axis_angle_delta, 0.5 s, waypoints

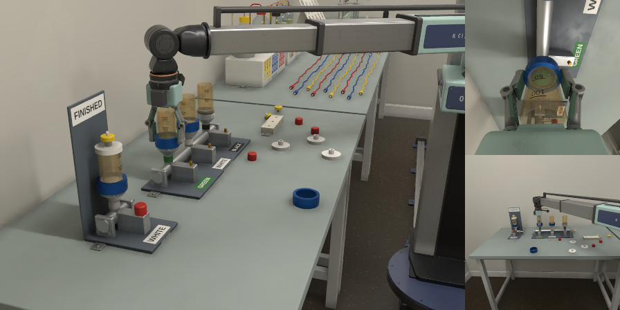R 636 -763 117, 0 0 -100, -8 100 0, 59. Base. Camera 1717 -230 560, -88 -30 -38, -32 95 0

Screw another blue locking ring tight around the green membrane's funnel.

position: 0.0 -0.2 0.0; rotation: -0.01 0.01 -1.00 46.2; gripper: 7.4
base: 0.0 0.0 0.0
